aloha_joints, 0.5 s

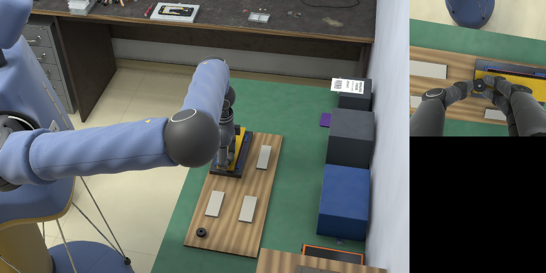R joints 114 24 -111 116 -71 14 104, 656 -30 889, 1 0 -100, 23 97 1, 18, tips 0 -20 176, 15 20 178, -15 21 178. Torso joints 566. Camera 577 -1273 2140, 1 74 -68, 100 -6 -5
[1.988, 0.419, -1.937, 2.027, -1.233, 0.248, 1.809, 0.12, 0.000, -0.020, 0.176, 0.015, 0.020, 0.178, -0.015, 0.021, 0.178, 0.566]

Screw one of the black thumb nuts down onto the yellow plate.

[1.935, 0.433, -1.869, 2.023, -1.299, 0.226, 2.747, 0.02, 0.000, -0.010, 0.173, 0.015, 0.010, 0.175, -0.015, 0.012, 0.175, 0.567]
